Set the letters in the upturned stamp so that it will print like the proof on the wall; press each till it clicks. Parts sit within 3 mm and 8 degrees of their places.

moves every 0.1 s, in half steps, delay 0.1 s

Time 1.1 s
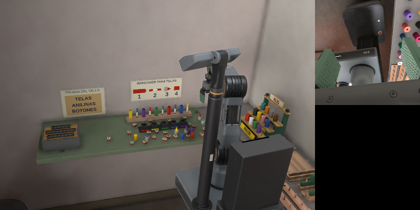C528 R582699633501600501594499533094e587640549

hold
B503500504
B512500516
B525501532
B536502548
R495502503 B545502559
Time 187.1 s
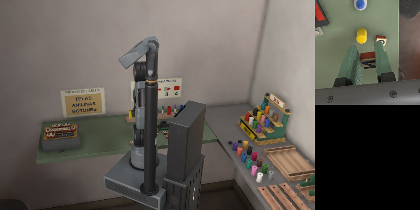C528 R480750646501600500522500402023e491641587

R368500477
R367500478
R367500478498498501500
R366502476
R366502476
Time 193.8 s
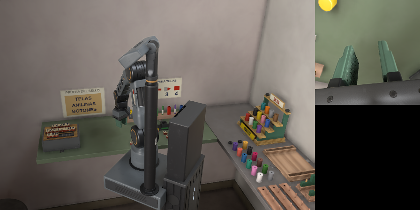C528 R462752648499600500433499426033e485642593

R620528532499536498500
R622532531501538497500
R623534533501538497500
R621536534501536497500
R621538534499536498500
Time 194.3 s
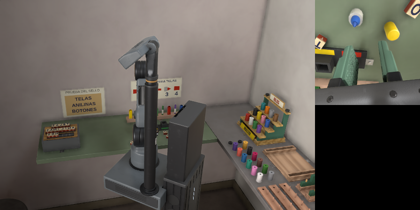C528 R491759655499600500414499450033e491644599

R620536532502536499500
R618534531502534499500
R600528527501528497500
R576524522499522498500
R547518515499514498500
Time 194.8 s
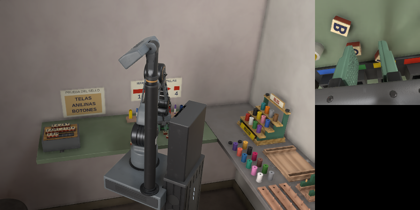C528 R519767662499600500403499477033e504650611

R525512509
R509506504502502499500
hold
hold
R500500500
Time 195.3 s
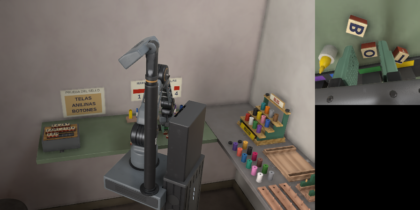C528 R524769664500600500402500481033e507653614

R500502500
R499510498
R499520498
R499526498
R500526500500500500467
R500518500
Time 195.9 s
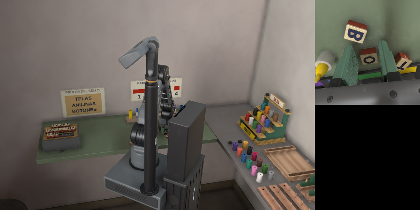C528 R524774663500600500402500481033e508655617

R498510501
hold
R500500500
hold
hold
hold
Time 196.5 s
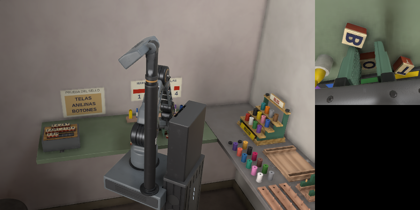C528 R524775663500600500402500481023e509656618

hold
R500488500
R496472500
R484450495500496500500
R466434492500490500500
R439424485500480500500
R413424479500472500500
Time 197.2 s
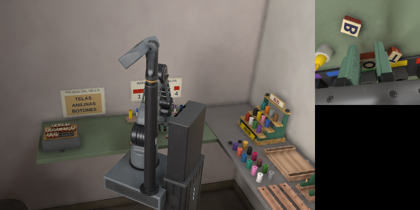C528 R520766663500600500402500478023e505651611

R394432474498466501500
R382446469498464501500
R378468469498462501500
R376486470498462501500
R379498471499462503500
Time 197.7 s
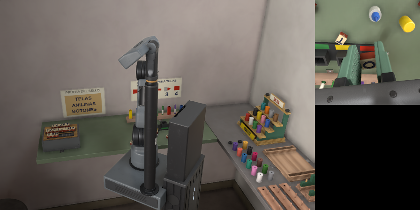C528 R493751656501600500413501450023e493642595

R378500469499462503500
R378500469501462502500
R376502470501462502500
R377502472499462503500
R376502470498462501500
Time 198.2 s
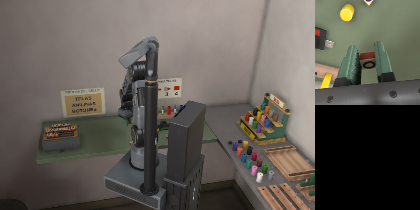C528 R461750648501600501435501424023e485642591

R376502470498462501500
R376502470499462503500
R376502470499460503500
R376502470498460501500
R376502470498462501500
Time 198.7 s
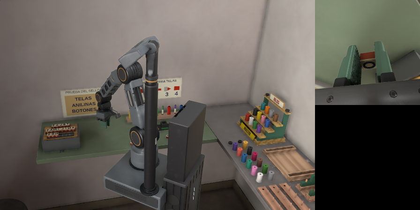C528 R429750641500600500465500406023e473645594

R376502470499462503500
R376502470501462502500
R376502470500462500500
R377502472498462501500
R383502473499464503500
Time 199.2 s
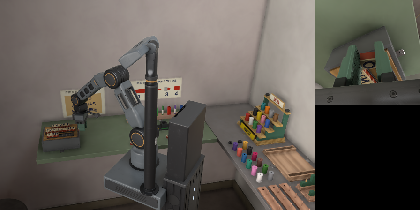C528 R397750633501600500499500400023e456652595

R401502477499470503500
R423502481501476502500
R450504489500484500500
R474502494500492500500
hold
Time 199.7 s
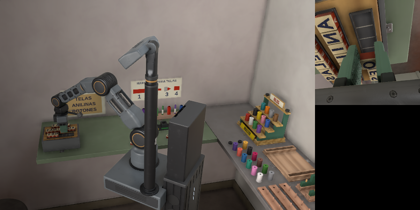C528 R375750627501600500524500403023e443662595

hold
hold
hold
R500508500
R497514499
R497518499
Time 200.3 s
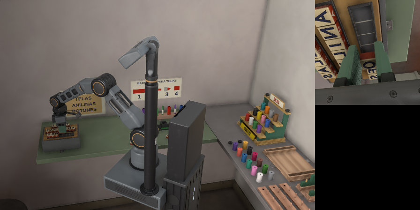C528 R373750627500600500525500403023e442663595

R497516499
R498516501
R498518501
R500522500
R500526500
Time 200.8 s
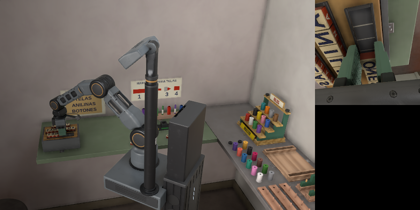C528 R373755627500600500525500403023e440665596

R501532502
R499540503
R499542503
R499538503
R501520502
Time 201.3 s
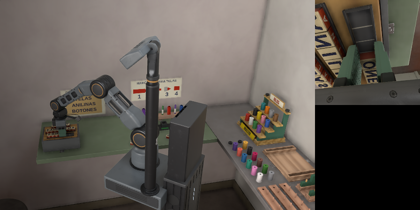C528 R373756627499600500525500403023e439665596

R501500502
R501496502
hold
hold
R498496501
R498498501500500500510
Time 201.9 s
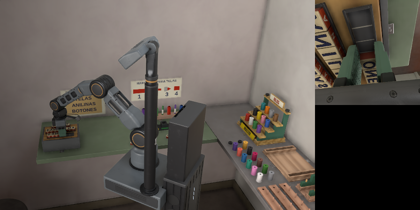C528 R373756627500600500525500403023e440665596

R499502503
R499504503
hold
R500502500
hold
hold
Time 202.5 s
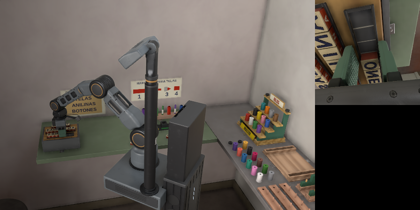C528 R373756627500600500525500403033e440665596

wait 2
R500490500
R502478499
R505468502
R515470506500502500500
R536480512500506500500
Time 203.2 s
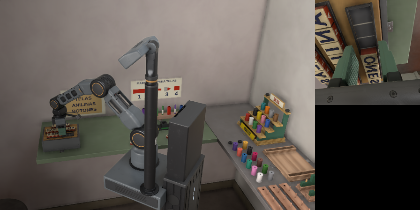C528 R373752627500600500525500403033e441663596

R565492519500508500500
R593498528500512500500
R613498536500514500500
R626498538500516500500
R630500538500516500500
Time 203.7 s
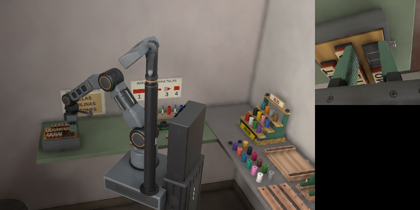C528 R392750633500600500516500401033e453654596

R630500540500516500500
R628500541501516497500
R630500540501516497500
R631504539499516498500
R630510540500516500500
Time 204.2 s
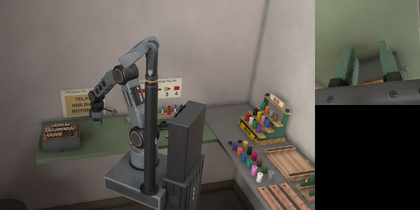C528 R429750644499600500500500400033e474645595

R630516540502516499500
R630522540501516497500
R630526540499516498500
R631532542500516500500
R631534542502516499500
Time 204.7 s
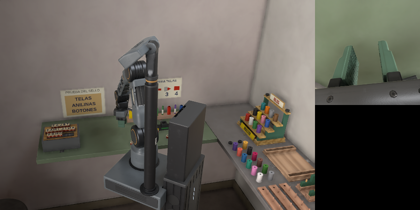C528 R460754653499600500487499401033e482644598

R630536540501516497500
R630536540501516497500
R628534541499516498500
R623532542500516500500
R605530533502512499500
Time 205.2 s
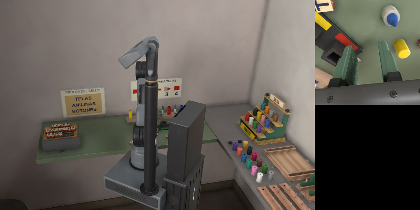C528 R494763663499600500473499404033e493648609

R582526525501510497500
R551518518
R525512512
R509506504
R504500503502502499500
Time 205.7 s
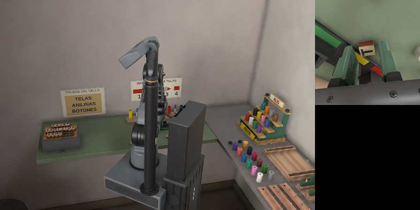C528 R512769669500600499466499406033e502654616

hold
R498500501500500500500
R498502501
R500512500
R500522500
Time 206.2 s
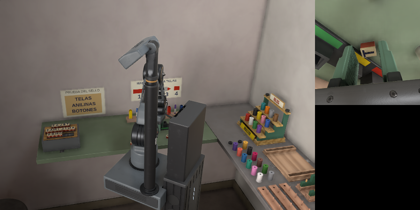C528 R512769669500600500465500406033e502654617

R500526500
R500526500500500500467
R500518500
R500510500
hold
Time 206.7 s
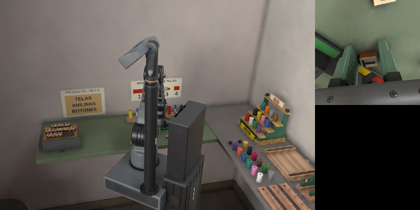C528 R512775669500600500465500406028e503657620

hold
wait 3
R500498500
R499494498
R495486498
R486478496500498500500
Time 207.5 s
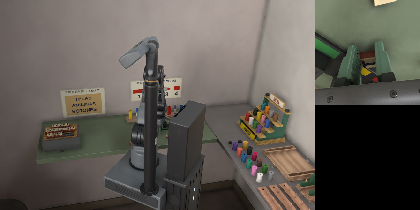C528 R512775669500600500465500406023e503656620

R464472488500496500500
R439468481500492500500
R411464471500488500500
R390460467500486500500
R379460464498484501500
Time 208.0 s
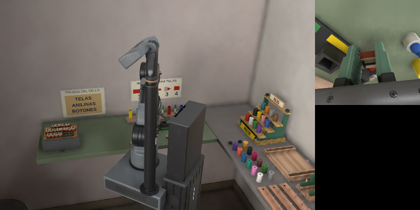C528 R500767665500600500471500404023e496651613

R376460461498484501500
R376460461499484503500
R376460461499484503500
R376464461498484501500
R374468462500484500500
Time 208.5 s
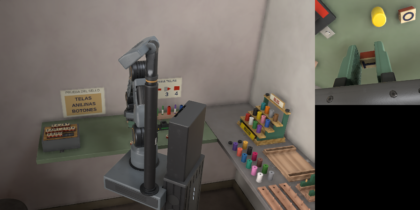C528 R468757655500600500485500401023e484645600

R374474462500484500500
R374478462499484503500
R374486462499484503500
R374492462498484501500
R374498462498484501500
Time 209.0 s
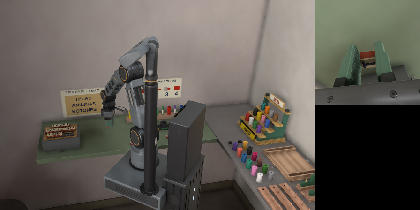C528 R435750645500600501499501400023e475645595

R372500463499484503500
R371500461499484503500
R374500462500484500500
R377502463500484500500
R380502465498484501500
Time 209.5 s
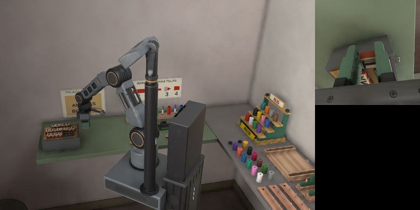C528 R403749635500600500514500401023e459651596

R397502470499486503500
R421502477501490502500
R451500486500494500500
R474500494
hold
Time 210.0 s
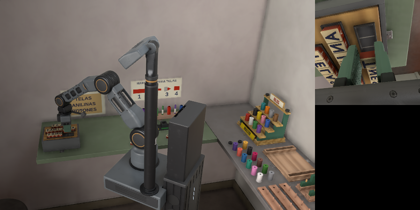C528 R379749628500600500524500403023e446659595

hold
R500500500
hold
R500502500
R500508500500498500500
R500514500
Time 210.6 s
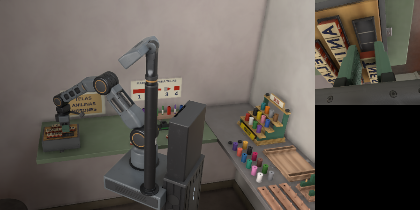C528 R378750628500600500524500403023e445660595

R499516498
R499518498
R500518500
R500518500
R498520501
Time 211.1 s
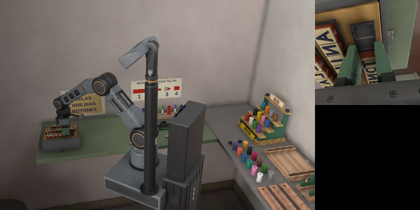C528 R378754628500600500525500403023e443662596

R498524501
R500532500
R500540500
hold
R500538500
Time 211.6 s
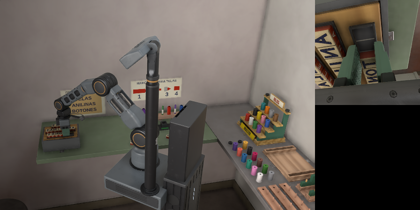C528 R378755628499600500525500403023e442662597

R500518500
R500500500
R500496500
hold
hold
hold
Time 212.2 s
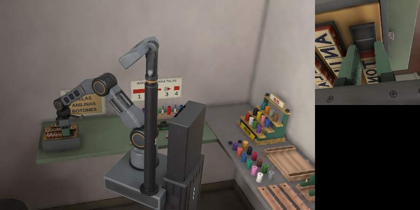C528 R378755628500600500525500403023e443662596

R500500500500500500510
R500504500
hold
hold
hold
hold
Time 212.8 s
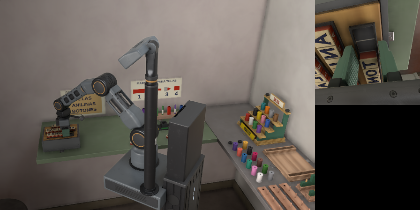C528 R378756628500600500525500403033e443662596

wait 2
R501488502
R504476503
R515466503500502500500
R532462505500504500500
R559470511500506500500
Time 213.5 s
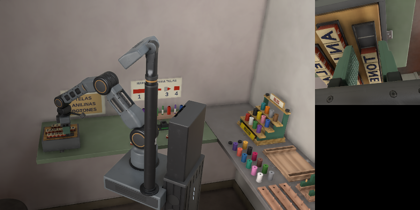C528 R380751628500600500524500403033e445660596

R585484517500508500500
R605498517500510500500
R614508517500512500500
R619516517500512500500
R621522516500512500500
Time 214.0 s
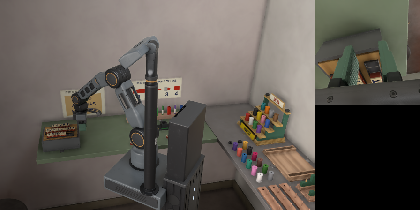C528 R404749632499600500516500401033e459650594

R621528516499512498500
R621532513501512497500
R620536511501510497500
R621538509500510500500
R621538509500512500500
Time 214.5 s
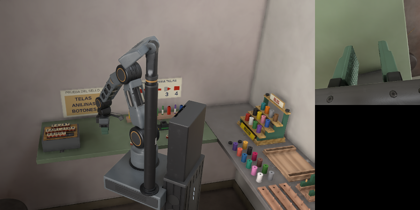C528 R436757636500600500506500400033e473645593

R620536507502512499500
R618536506501512497500
R614534503499510498500
R597530501499508498500
R575524500502508499500
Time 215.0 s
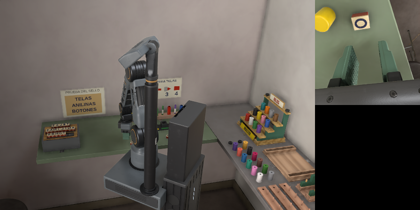C528 R469767637499600500495499400033e484644597

R547518502
R524512503
R510506501499500498500
hold
hold
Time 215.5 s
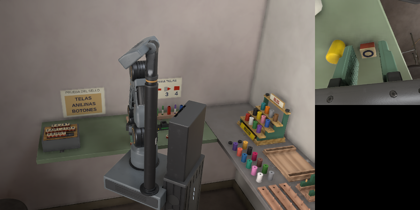C528 R476769637500600500492500400033e486644599

R498500501
hold
hold
R500512500
R500522500
R500528500
